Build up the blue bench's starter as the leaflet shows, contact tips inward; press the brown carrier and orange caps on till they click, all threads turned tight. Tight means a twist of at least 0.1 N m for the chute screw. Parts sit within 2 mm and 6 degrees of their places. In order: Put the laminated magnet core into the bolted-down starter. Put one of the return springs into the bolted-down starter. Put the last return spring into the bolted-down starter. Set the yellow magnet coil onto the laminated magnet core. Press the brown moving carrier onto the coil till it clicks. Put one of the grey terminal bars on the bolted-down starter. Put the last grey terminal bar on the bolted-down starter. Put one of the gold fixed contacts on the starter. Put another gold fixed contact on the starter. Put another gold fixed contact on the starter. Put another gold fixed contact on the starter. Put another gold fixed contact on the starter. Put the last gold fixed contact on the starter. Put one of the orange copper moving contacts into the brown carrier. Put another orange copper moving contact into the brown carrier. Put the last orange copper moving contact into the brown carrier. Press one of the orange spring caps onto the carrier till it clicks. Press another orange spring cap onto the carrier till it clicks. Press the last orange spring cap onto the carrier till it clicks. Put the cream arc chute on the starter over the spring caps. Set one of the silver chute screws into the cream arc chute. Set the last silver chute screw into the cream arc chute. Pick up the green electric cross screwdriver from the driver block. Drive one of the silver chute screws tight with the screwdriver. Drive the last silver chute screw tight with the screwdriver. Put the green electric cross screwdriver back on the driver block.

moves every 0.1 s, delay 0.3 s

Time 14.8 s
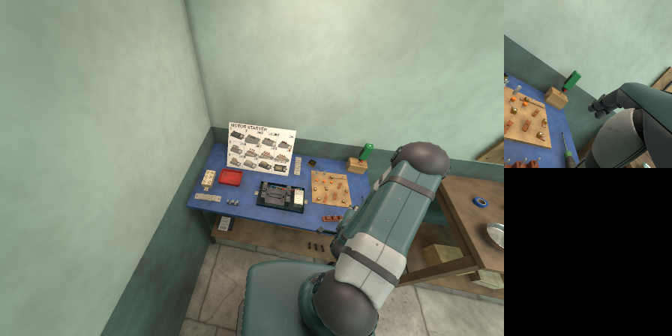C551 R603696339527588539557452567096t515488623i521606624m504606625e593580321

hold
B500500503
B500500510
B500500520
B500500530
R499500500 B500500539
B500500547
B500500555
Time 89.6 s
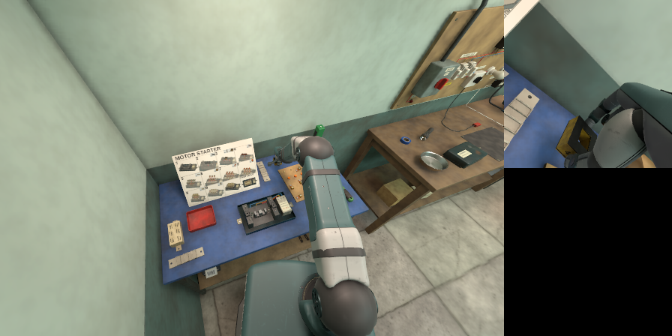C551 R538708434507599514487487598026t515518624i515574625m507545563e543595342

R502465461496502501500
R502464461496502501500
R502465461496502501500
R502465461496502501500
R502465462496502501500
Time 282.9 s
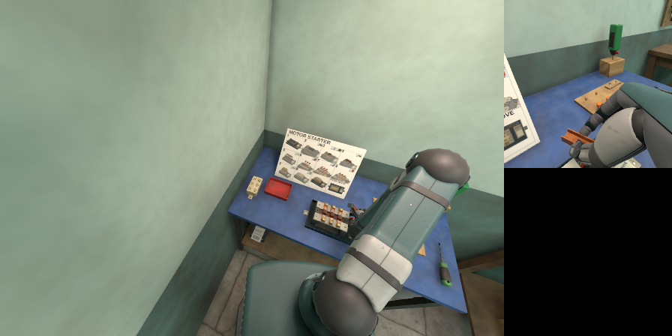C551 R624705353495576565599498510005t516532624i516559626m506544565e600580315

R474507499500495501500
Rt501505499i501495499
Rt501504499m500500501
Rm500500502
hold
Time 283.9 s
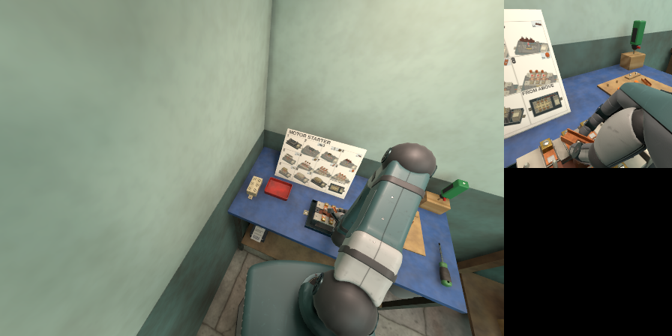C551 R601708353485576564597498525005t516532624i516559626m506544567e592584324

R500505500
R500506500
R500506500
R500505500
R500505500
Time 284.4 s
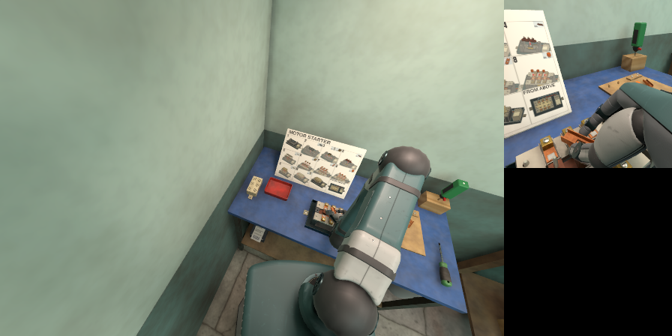C551 R601711353487575565597495525005t516532624i516559626m506544568e592588326

R500505499
R500504499
hold
hold
hold
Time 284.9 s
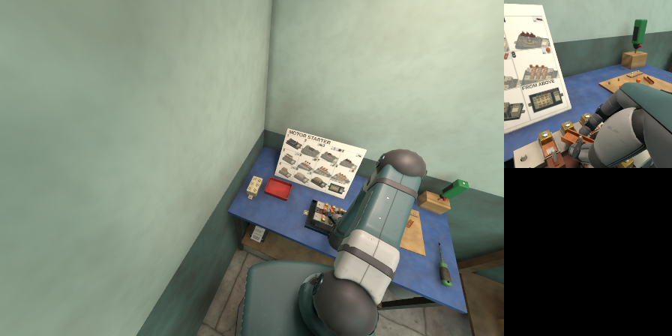C551 R601713353487575565597495525005t516532624i516560626m506544568e593592326

Rt500502499i500497499
Rt501500500i500499500
Rt500498500i500502500
R500500500t500496500i500504500
Rt500494500i500508499m500500502
Rt499496500i499506499m500499503
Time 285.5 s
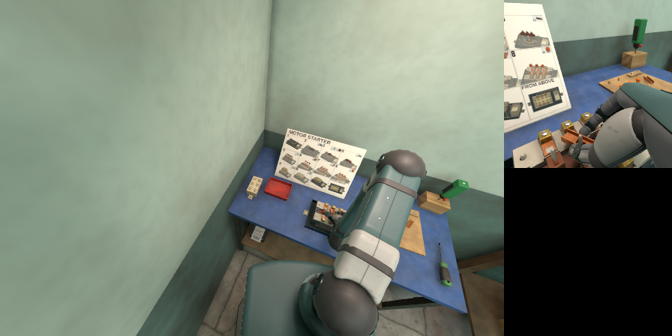C551 R601714353487575565597495525006t516531624i516560626m506544568e593592326

Rt499499500m500499504
Rt499501500i499500500m500499503
Rm500500502
Ri500499500m500500502
hold
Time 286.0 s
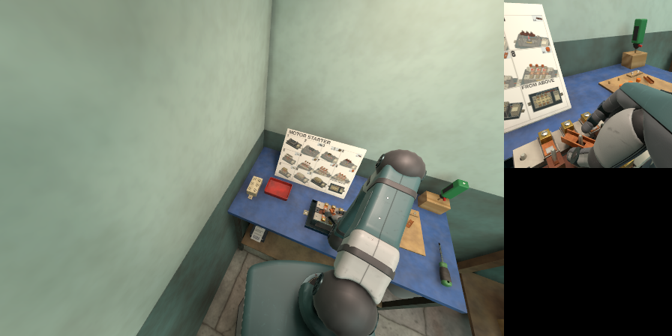C551 R601714353487575565597495525014t516526624i515567625m507543570e593592326

Rm500501502
hold
R500500503498497497500t500492500i500508500
R500499508493492494500
R500498511490489492500
R499497512490488491500i500502500
R499497512490487491500
R499498511489487491500
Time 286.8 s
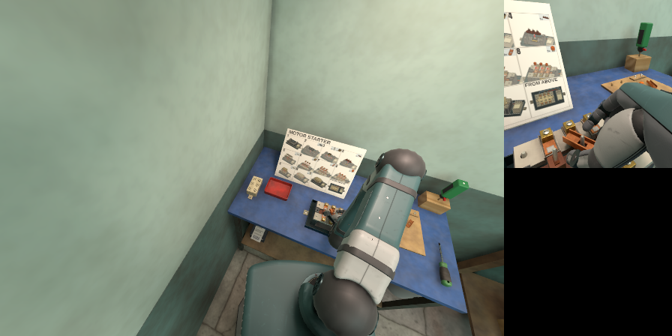C551 R601714354487578561595492531022t515522624i515572625m507544574e592591326

R499498511490488491500
R500497511491488492500
R503498509493491494500
R508499506496496496500
R509500503
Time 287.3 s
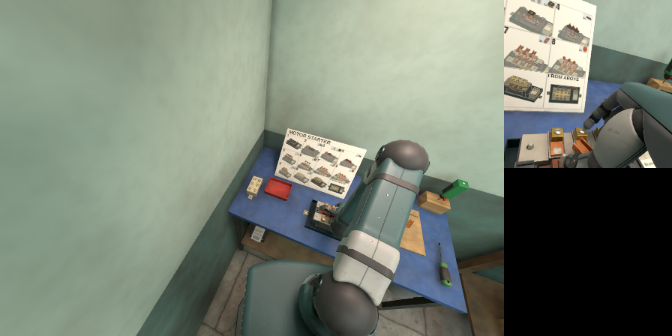C551 R601713360490591541583485554025t515519624i515574625m507544574e588583326

R505500501
hold
hold
R505479499500502501500t500504500i500496500
R512462497501505502500t501516497i502485497m500500498
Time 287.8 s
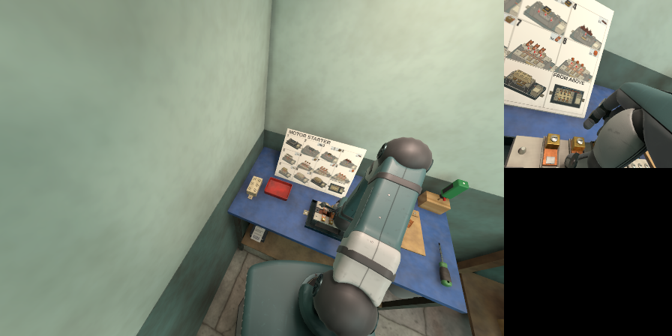C551 R603713362493594534577484561025t515519624i515574625m507544574e588581325

R524470491503510503500t500506499i500494499m500500499
R535488487505514504500t501518496i502484496m500500498
R541498485506516505500t499495502i499505502m500500501
R542500482506517505500
R541500479506517504500t499490502
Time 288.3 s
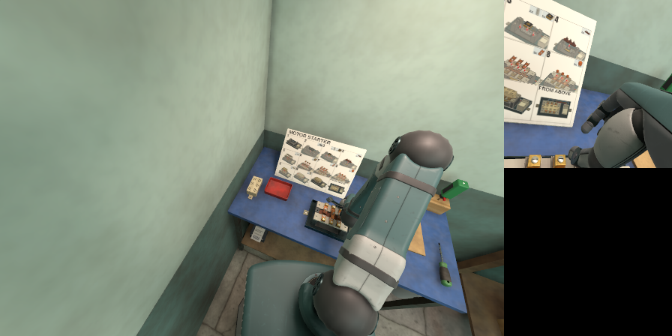C551 R609702361493593536582485554010t516529623i516564624m507544573e588571319

R541501477506516504500
R541501476506516504500
R541501473506517504500
R540501471507517503500
R538502469507516503500
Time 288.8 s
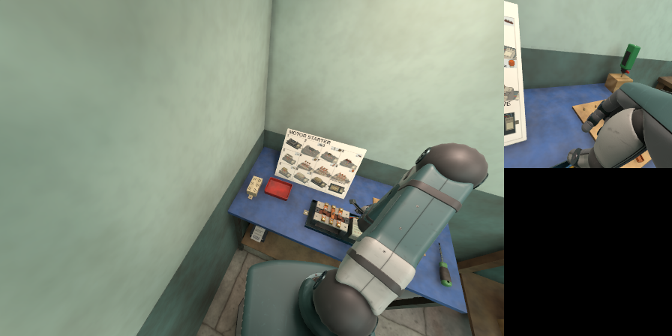C551 R631701352498588548596488525017t515525624i515569626m507544574e599573310

R537506467506516503500
R536513467507516503500
R530526470506514502500
R523537475504511501500
R515546483503507500500
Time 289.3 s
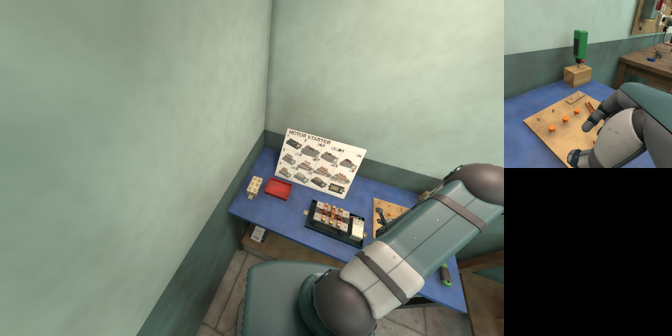C551 R650702339507581558600494496017t515524624i515569626m507544574e610576300

R508547490
R503530495500501500500
R501510497
hold
hold
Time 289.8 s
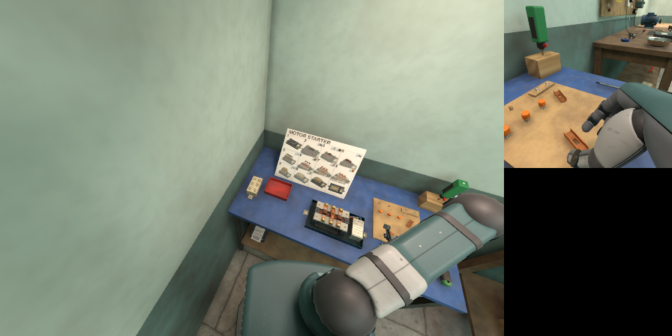C551 R663720327517576562597498476017t515524624i515569626m507544574e620597296

hold
hold
R515508509
R528516517
R521517513
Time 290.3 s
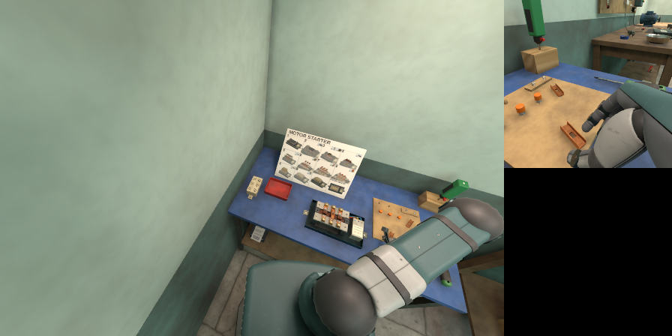C551 R663725326517577562597498475017t515524624i515569626m507544574e621600296

R507513504
R500507499
hold
hold
hold
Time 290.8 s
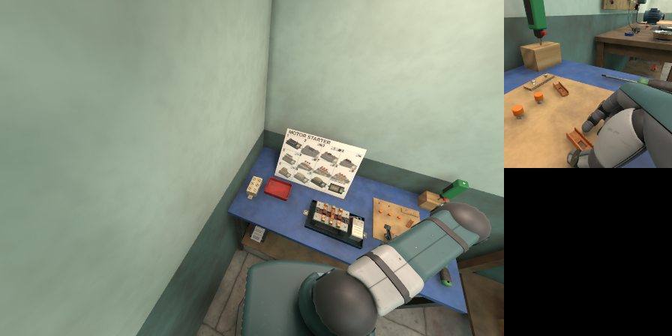C551 R671732331517576562597498476017t515524624i515569626m507544574e621607297

Rt499505500i500494500
hold
Rt499505500i500494500
Rt499505500i500493500
Rt499505500i501493500
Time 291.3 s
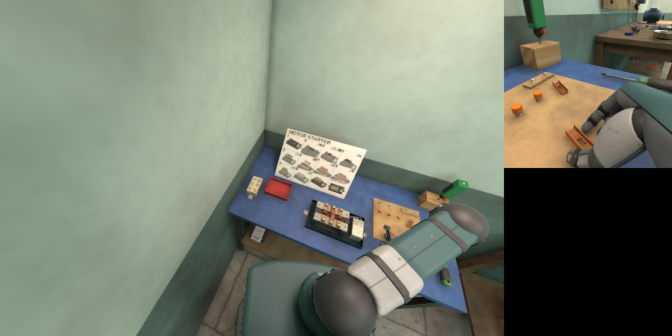C551 R671732331517576562597498476017t516525624i515568626m507544574e622608297

Rt499505500i501493500
Rt499503499i501496499m500500499
Ri500496498m500500497
Rt499507498i501493498
Rm500500497
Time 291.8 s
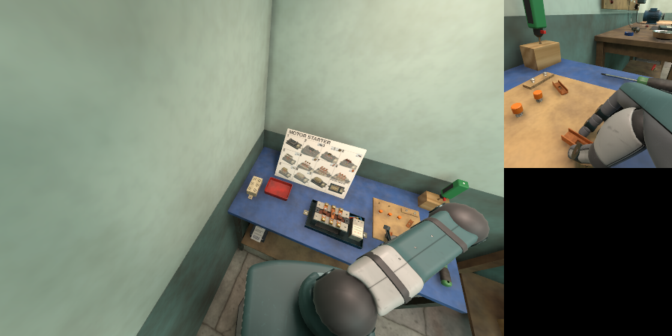C551 R671732331517576562597498476007t516530625i516559627m507544574e622608297

Rm500500497
hold
hold
hold
hold
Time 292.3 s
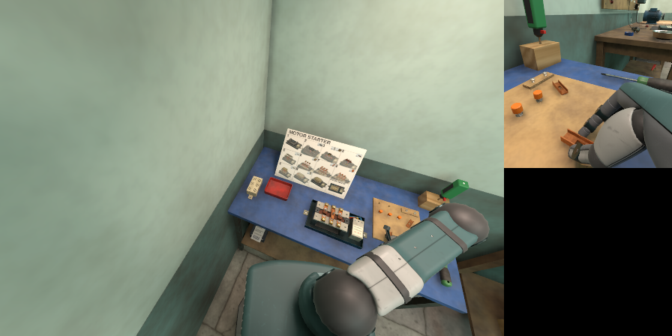C551 R671732331517576562597498476006t516530625i516558626m507544570e622608297

hold
R501499501494496501500
R502499502488492502500
R502499502486490502500
R501499502486489502500
R501499502487489501500
R501499502487489501500
R501499502487488500500
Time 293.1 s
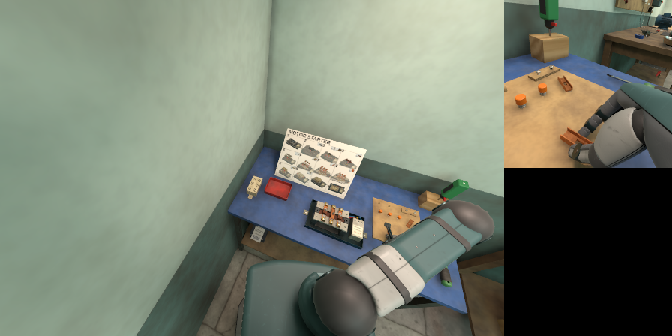C551 R672732331510585552599498486006t516530625i516558626m507544569e621604297

R501500502488487499500
R500500503489487499500
R500500503489487499500
R500500502489487498500
R500500501490488498500
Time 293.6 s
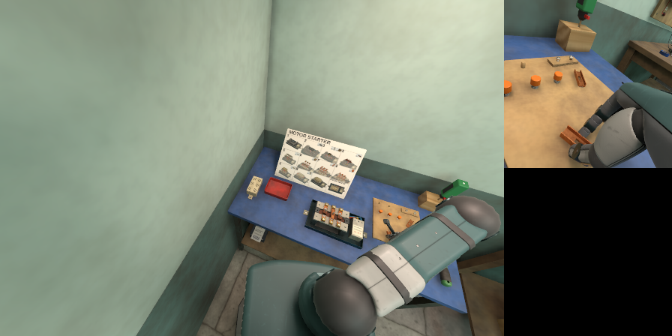C551 R672732331500594533600498506005t516531625i516558626m507544569e620600297

R500500501494492499500t501506499m500500499
hold
hold
Rt500505499i500495499
Rt500502500i500498500
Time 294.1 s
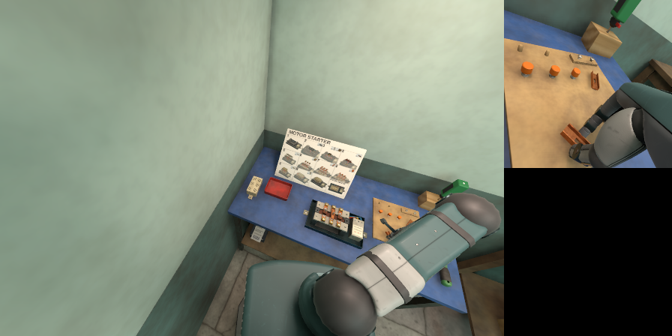C551 R672732332497599513595498530005t516531625i516558626m507544569e620598298

Rt500499500i500501500
Rt500497500i500503500
Rt500495499i500505499
Rt499494500i499509499m500500502
Rt499495499i499506499
Rt499498500i499503500
Rm499500502
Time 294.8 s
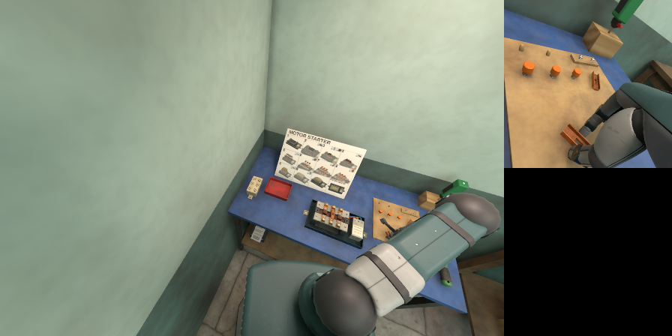C551 R672732332497599513595499531009t516528625i516561626m507544568e620598298

Rt500504500i500499500
Rt500505500m500500502
Rm500500502
Rm500500502
Rm500500502
R500499500
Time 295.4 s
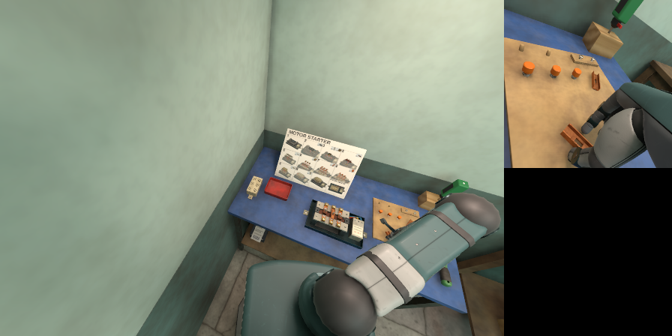C551 R672732332497599513595499530013t515527624i515566626m506544572e620598298

R500498500501501500500
R499498499504505500500
R499500498506508501500
R499501498508510502500
R499501498508510502500
R499501499505506501500
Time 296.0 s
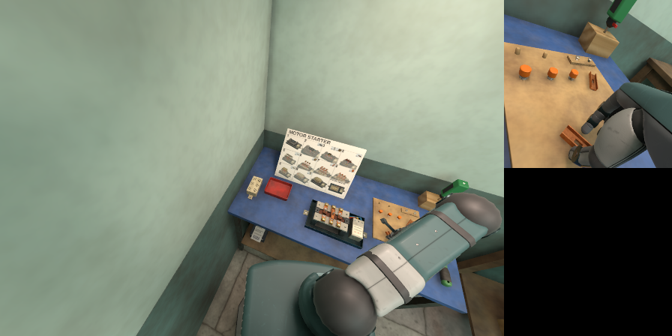C551 R672731332498598517597498526011t515528624i515566626m506544574e620598298

R499501500
hold
R500501500
hold
hold
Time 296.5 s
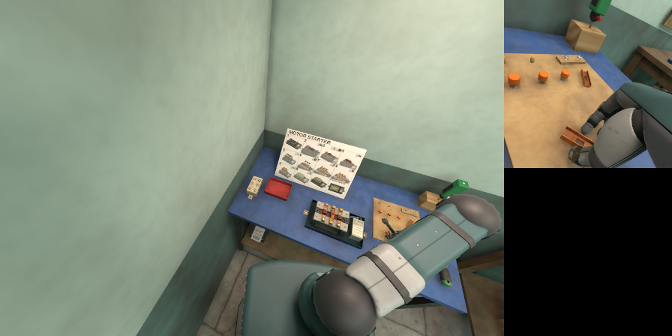C551 R671732332498596526599498515011t515528624i515566626m506544574e620599298

Rt500505500i501494500
hold
Ri501494500
Rt499505500i500494500
Rt500503499i500496499
Rt500504498i500496498m500500498
Rm500500497
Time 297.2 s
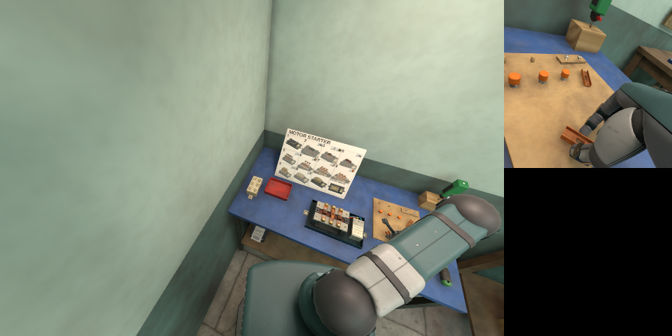C551 R671732332498596526599498515006t516532625i516561626m506544574e620599298

Rt500504499m500500497
Rm500500497
hold
hold
R500500500497496500500
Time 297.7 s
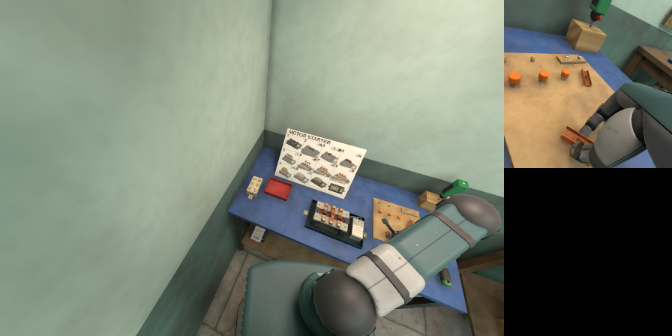C551 R671732332498596526599498515005t515532624i516560625m507544571e620599298

R500500501494493499500
R500500502493491498500
R500500501493491498500
R500500501496495499500
hold
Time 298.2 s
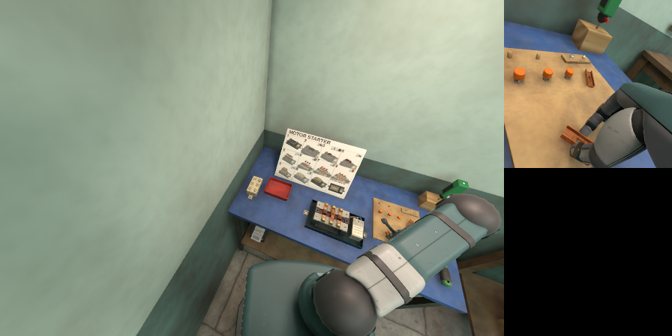C551 R671732332497598520598498522005t516532624i516560625m507544570e620598298

hold
R498476501
R495453503500499500500
R487447507500497500500
R477453513500495500500
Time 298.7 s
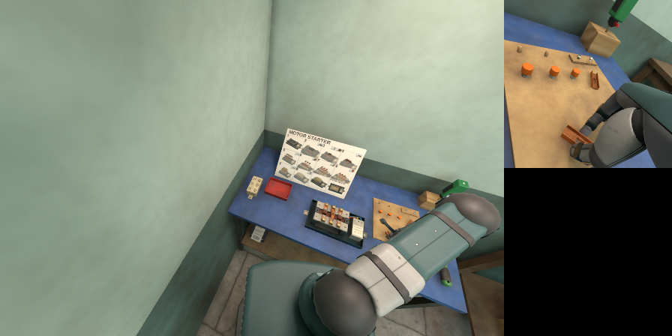C551 R671731332497599515596498528005t515532624i516560625m507544570e619598298

R466465519500493501500t500505499i501496499m500500498
R457477522500492501500i501495499
R451488523500491500500t500506498m500500497
R448495522500490500500t501507498i501493498
R446499519500489501500m500500498
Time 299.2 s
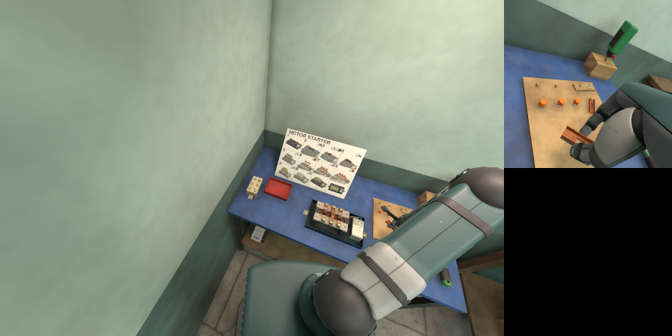C551 R659707338496599515593498536005t515532624i516560625m507544569e610575299

R445500517500489501500
R444500514500489500500m500500498
R444501511500489500500
R446505508500490501500
R452509506500491501500
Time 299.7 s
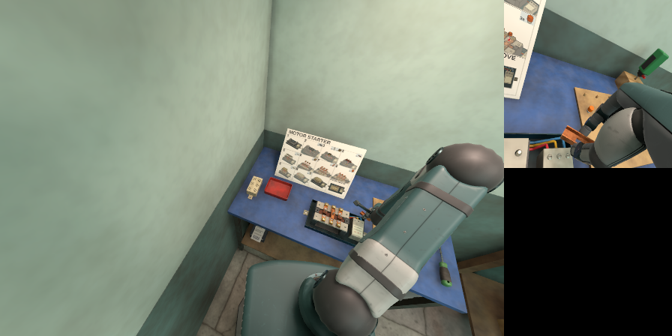C551 R631705347494599514584498553004t515533624i516560625m507544566e599569307

R471506504
R489502502501498500500t501505499i501494499
Ri501495499m500500501
R499500501500500501500t500504499i500496499m500500502
hold
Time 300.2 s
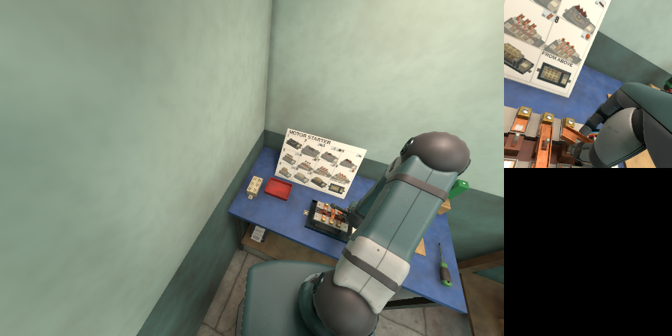C551 R609707350492599513576498565004t515533624i516560625m507544564e590569315

Rm500500502
hold
R501502499503504502500
R501505499506508504500
R501506500505507503500
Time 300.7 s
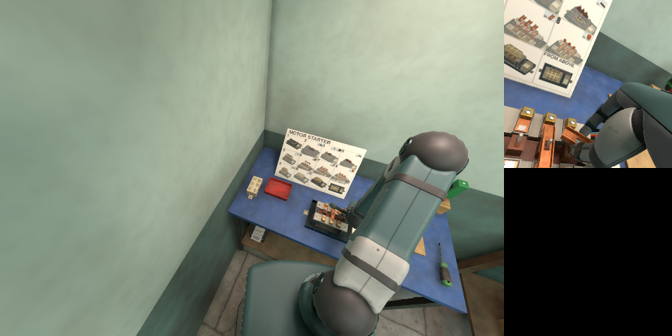C551 R609708350491599513576498565004t515533624i515560626m507544567e589569316

R501505500
R500505499
R500505500
R500505500
R500505500
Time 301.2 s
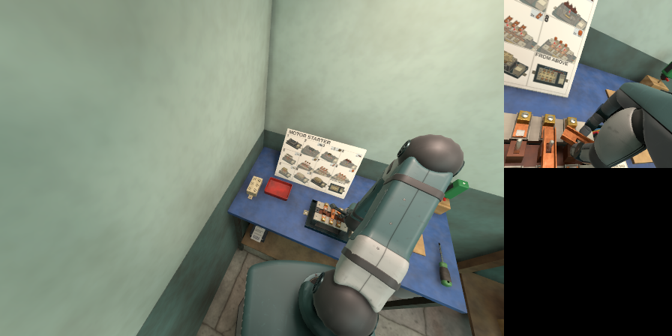C551 R609710350489597520581497558004t515533624i515560626m507544567e591572317

R500506500
R500505500
hold
R500501500
hold
